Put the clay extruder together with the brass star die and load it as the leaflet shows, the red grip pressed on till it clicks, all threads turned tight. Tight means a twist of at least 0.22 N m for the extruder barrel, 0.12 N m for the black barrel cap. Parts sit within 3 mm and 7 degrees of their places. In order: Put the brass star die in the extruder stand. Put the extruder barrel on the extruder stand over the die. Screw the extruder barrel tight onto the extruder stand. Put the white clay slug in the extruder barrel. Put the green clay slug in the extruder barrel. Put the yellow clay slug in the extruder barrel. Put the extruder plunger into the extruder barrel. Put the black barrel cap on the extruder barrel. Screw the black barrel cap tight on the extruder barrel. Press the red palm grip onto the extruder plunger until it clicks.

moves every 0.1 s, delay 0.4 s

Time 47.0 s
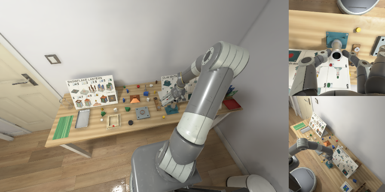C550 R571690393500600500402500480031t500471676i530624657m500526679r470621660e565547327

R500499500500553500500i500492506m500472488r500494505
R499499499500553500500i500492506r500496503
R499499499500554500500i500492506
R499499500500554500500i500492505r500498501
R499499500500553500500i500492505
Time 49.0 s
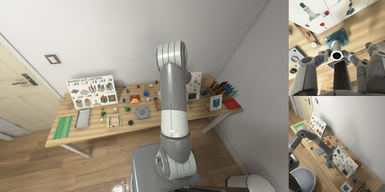C550 R571690393500600500594500466028t500473675i530595676m500524677r470601674e527551339

R500499500500554500500
R500499500500553500500
R500499500500553500500
R500499500500553500500
R500499500500553500500
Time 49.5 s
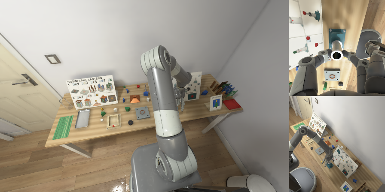C550 R571690393500600500509500400028t500473675i530595676m500524678r470601674e513558343

R500499500500552500500
R500499500500545500500e476529506
R500499500499534500500e474536506
R500499500500518499500
hold
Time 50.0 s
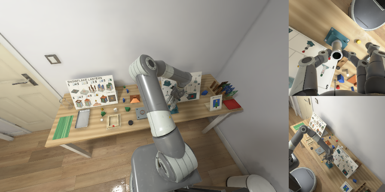C550 R571690393499600500426500432028t500473675i530595676m500524678r470601674e501570347

R500499499500500500500
hold
Rt500514495i500499500m500478492
R500499500500500500500t500505499i500499500m500492498
Rt500499500i500501500m500501500
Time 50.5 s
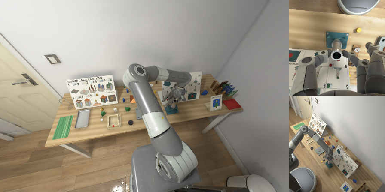C550 R571690394500600500402500478028t500473675i530595676m500524677r470601674e491582349

Rt500498500i500501500m500502500
Rt500497500m500503500
Rt500496500m500503500
Rt500495500i500514492m500505500r500512493
Ri500517491r500514491
Rt500498500i500517490r500512492
Ri500515489r500506496
Ri500512490r500513489
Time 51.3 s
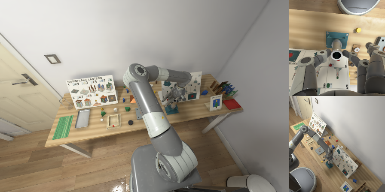C550 R571690394500600500402500478035t500469676i530596676m500528678r470601674e492582349

Ri500510492r500511491
hold
Rr500504497
hold
R500500500500498500500r500501499
